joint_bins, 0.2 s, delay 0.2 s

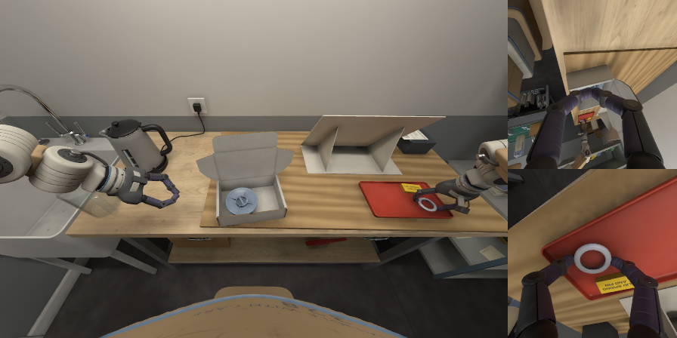R joints 77 46 -118 17 -56 30 16, 421 -656 34, 15 -8 -99, 50 87 0, 57, tips 0 -37 146, 0 36 147. L joints 58 66 -54 126 -66 -4 -32, 374 234 169, 30 -50 -81, 95 16 26, 0, tips 0 5 143, 0 -5 144. Torso joints 627. Base. Head 0 48. Camera 95 -1 594, 67 0 -75, 0 -100 0

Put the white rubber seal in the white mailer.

128 128 128 128 128 128 128 62 128 130 128 128 127 128 128 128 128 128 128 128 128 2 128 131 129 128 125 129 128 128 128 128 128 128
